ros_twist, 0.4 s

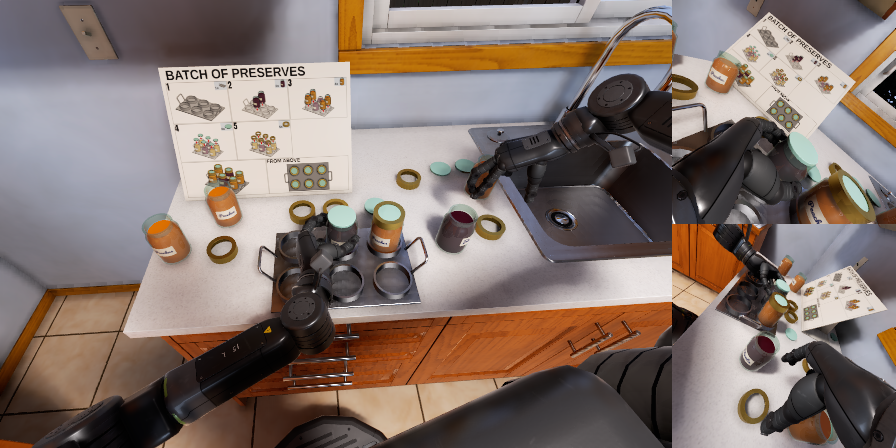R 376 -501 120, 0 0 -100, 51 86 0, 92, tips 15 -7 124, 23 98 127, 6 101 125, -10 40 66, -22 39 59. L 439 -175 69, 45 -85 -28, -88 -47 0, 59, tips 15 -10 125, 24 -84 125, 7 -84 125, -10 -42 56, -22 -42 51. Base. Head -20 50. Camera 63 -30 566, 61 -22 -76, -34 -94 0

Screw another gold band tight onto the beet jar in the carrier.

right_twist: {linear: {x: -0.004, y: -0.032, z: -0.147}, angular: {x: 0.01, y: 0.00, z: 0.36}}
right_gripper: {position: 0.092}
right_thumb: {thumb_x: 0.000, thumb_y: 0.000, thumb_z: 0.000}
right_index: {index_x: 0.000, index_y: 0.000, index_z: 0.000}
right_middle: {middle_x: 0.000, middle_y: 0.000, middle_z: 0.000}
right_ring: {ring_x: 0.000, ring_y: 0.000, ring_z: 0.000}
right_little: {little_x: 0.000, little_y: 0.000, little_z: 0.000}
left_twist: {linear: {x: 0.000, y: 0.000, z: 0.000}, angular: {x: 0.00, y: 0.00, z: 0.00}}
left_gripper: {position: 0.044}
left_thumb: {thumb_x: 0.000, thumb_y: 0.000, thumb_z: 0.000}
left_index: {index_x: 0.000, index_y: 0.000, index_z: 0.000}
left_middle: {middle_x: 0.000, middle_y: 0.000, middle_z: 0.000}
left_ring: {ring_x: 0.000, ring_y: 0.000, ring_z: 0.000}
left_little: {little_x: 0.000, little_y: 0.000, little_z: 0.000}
cmd_vel: {linear: {x: 0.000, y: 0.000}, angular: {z: 0.000}}
head: {pan: 0.00, tilt: 0.00}
